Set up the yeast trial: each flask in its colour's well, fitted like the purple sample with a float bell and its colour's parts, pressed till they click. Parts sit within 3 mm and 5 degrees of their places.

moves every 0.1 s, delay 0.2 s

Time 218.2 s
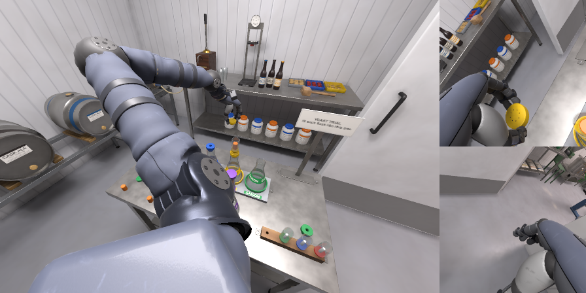C541 R620562240500600500597500526096t515488623i521606624m504606625r487607622l472604602e599535155 L519589401500600501420500440033t515478624i524430625m506430625r490457556l478458551e441518338 E575541

L504502466500518500500
L503504473500517500500
L502505480499514500500
L501506488499510500500
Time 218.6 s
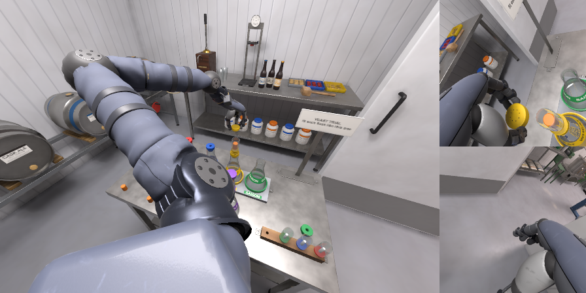C541 R620562240500600500597500526096t515488623i521606624m504606625r487607622l472604602e599535155 L521589386500600500406500465033t515478624i524430625m506430625r490457556l478458551e434523335 E575541

L501504495500507500500
L500502498500504500500
hold
hold
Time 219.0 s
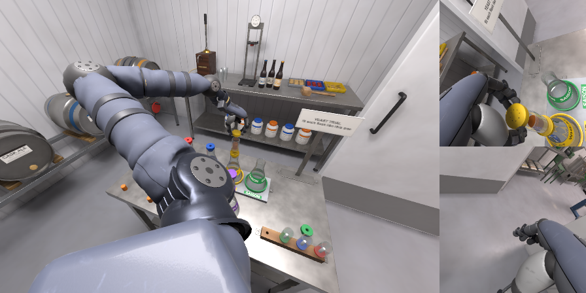C541 R620562240500600500597500526096t515488623i521606624m504606625r487607622l472604602e599535155 L521591380500600500402500481033t515478624i524430625m506430625r490457556l478458551e432527335 E575541

L500500500
L500501500t501488498i499506499
L500507500t501487498m500507498
L501512500
